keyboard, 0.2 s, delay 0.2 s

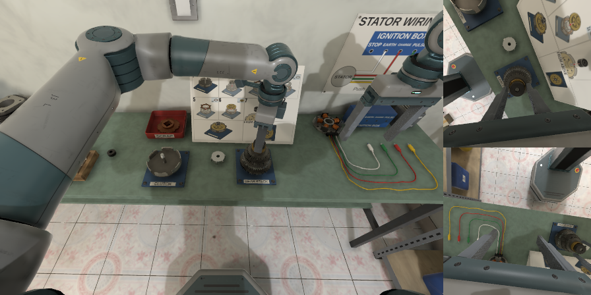R 392 376 355, 0 100 0, -100 0 2, 110. L 124 465 410, 0 100 0, 31 0 95, 51. Base. Head 0 50. Camera 1365, 0 77 64, 100 0 0

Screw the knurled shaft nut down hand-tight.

-
